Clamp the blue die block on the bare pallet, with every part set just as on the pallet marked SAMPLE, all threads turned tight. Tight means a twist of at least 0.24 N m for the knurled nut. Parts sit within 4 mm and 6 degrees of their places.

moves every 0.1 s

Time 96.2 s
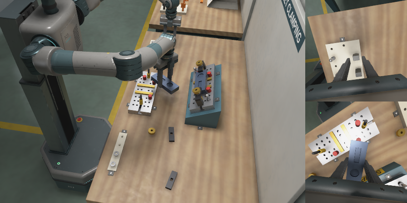C545 R518745531500600500569500573058e478656459 L529749638500600500599500483046e464665692

R483492501500451500500e499504495
R483493500500451500500e499504495
R483493500501451500500e499504495
R483494500501451500500e499503495
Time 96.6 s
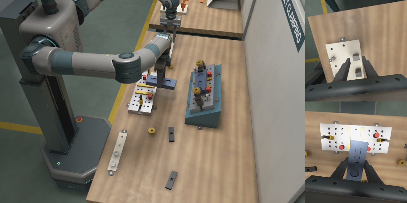C545 R513744531500600499519501598058e477657457 L529749638500600500599500483046e464665692

R483493501501451500500e499503496
R483494500500451500500e499503496
R483494500500451500500e499503496
R483494500500451500500e499503496
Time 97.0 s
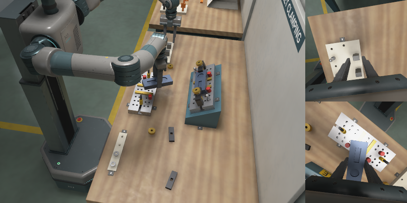C545 R508744532500600500463500593058e477659454 L529749638500600500599500483046e464665692

R484494501501451500500e499503496
R483495501501451500500e499504496
R483495500500451500500e499503496
R483495500500452500500e500503499
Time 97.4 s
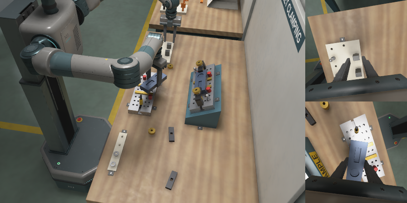C545 R503744532500600500419500558058e476660453 L529749638500600500599500483046e464665692

R483495500500458500500e500501500
R483495501500467500500e500501500
R483496500500480500500e499500498
R483496500e499499498
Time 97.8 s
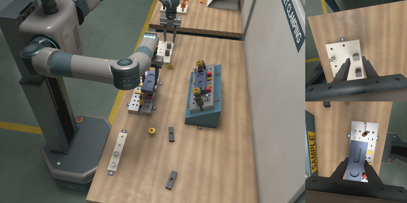C545 R498745532500600500402500520058e476661452 L529749638500600500599500483046e464665692

R482499500e499501497
R481501501e500503499
R484506501500499500500e501506500
R488508501e501506500
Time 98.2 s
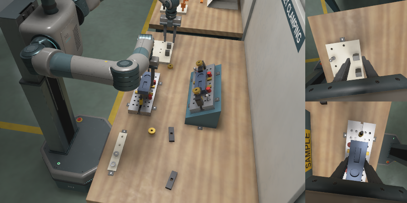C545 R493747533500600500402500518058e476662451 L529749638500600500599500483046e464665692

R493505500e501504501
Re501503502
Re500500500
hold
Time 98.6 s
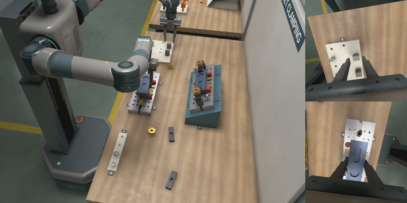C545 R492750533500600500402500517058e476663451 L529749638500600500599500483046e464665692

hold
hold
R498495499
R498497498e500502499
R498500498501499499500e500503500
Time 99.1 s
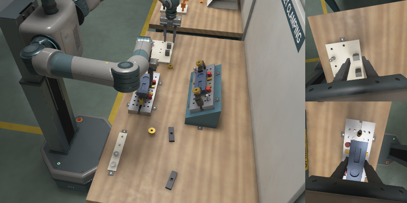C545 R492750533500600500402500517058e476664451 L529749638500600500599500483046e464665692

R498501498e500503500
R499501499e500502500
R500500500500500500500e501502502
R501500501e502503505
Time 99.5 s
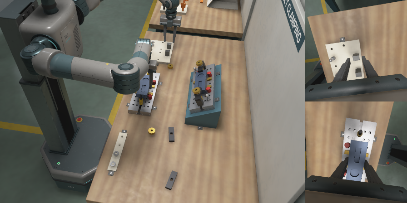C545 R492753532500600500401500516058e476665451 L529749638500600500599500483046e464665692

R500500501e502503505
R500501501e501502502
R499501500e501503502
R499500500e501504502
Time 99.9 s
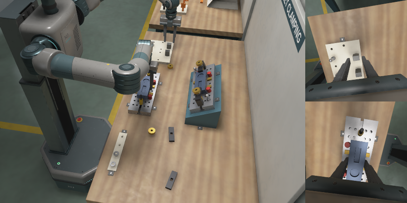C545 R492755533500600500401500517058e477666452 L529749638500600500599500483046e464665692

Re501502502
Re500499500
hold
hold
